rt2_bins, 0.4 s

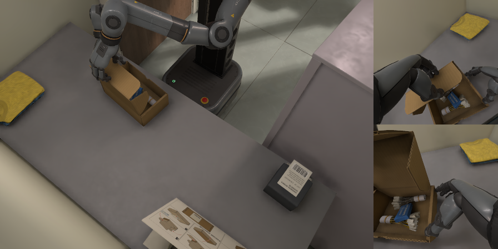R 568 -97 78, 0 69 -72, 90 -31 -29, 96, tips 11 -10 121, 29 106 123, 6 107 125, -18 107 121. L 632 -10 246, -24 -2 -97, -96 13 24, 43, tips 17 -19 123, 26 -77 125, 6 -79 125, -15 -77 121. Base. Camera 1023 601 1146, -37 -26 -89, -59 81 1

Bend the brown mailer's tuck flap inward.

0 128 128 128 128 128 128 0 132 128 128 128 129 128 128 128 128 128 128 128 128 128 128 128 128 128 180 128 129 128 128 128 128 128 129 127 128 128 128 128 128 128
